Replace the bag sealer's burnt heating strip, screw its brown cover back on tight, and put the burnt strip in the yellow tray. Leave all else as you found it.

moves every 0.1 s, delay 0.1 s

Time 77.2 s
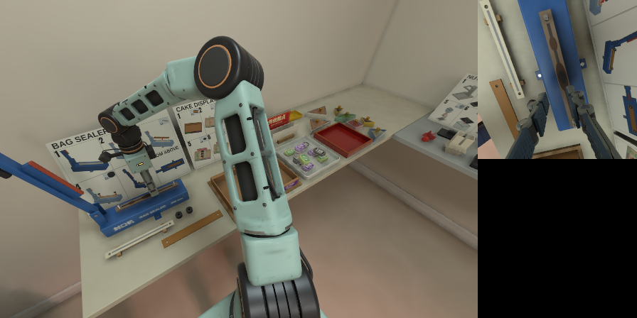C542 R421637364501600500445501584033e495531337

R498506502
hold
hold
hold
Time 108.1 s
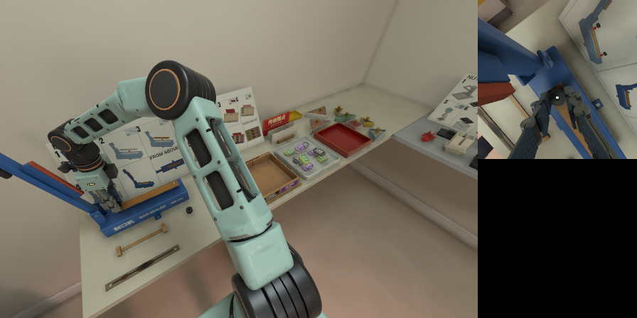C542 R396642350497600499497501600025e476536332

R500500501498559500500
R500500501497559500500
R500500501497560499500
R500500501498561499500
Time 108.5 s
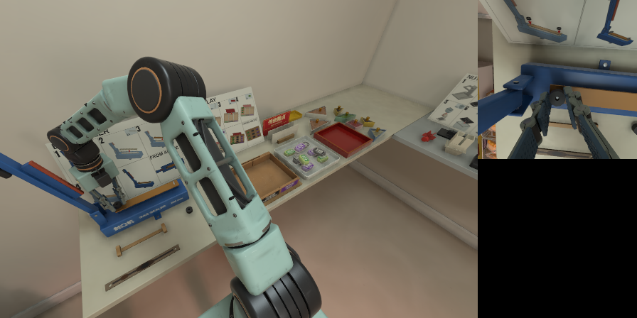C542 R396642350497600498567503574025e474533328

R500500501498560500500
R500500501499560500500e493494487
R500500501499556499500
R500500501499534500500
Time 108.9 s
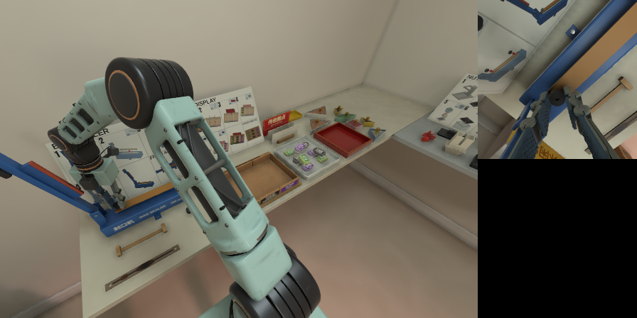C542 R396642350497600498600503493025e470531321

R500500501500512500500
hold
hold
R500500501500500500510
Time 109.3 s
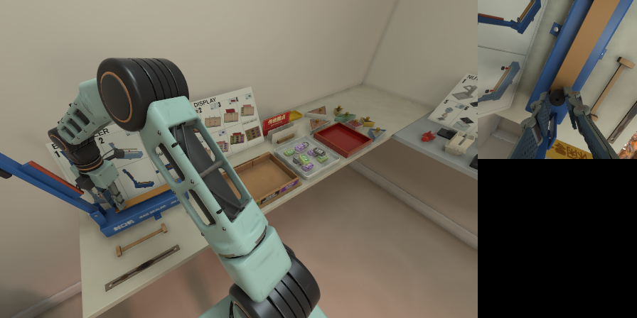C542 R396642350497600498596502473025e469530319

R500500501500500500508
hold
hold
R500500499500495500500
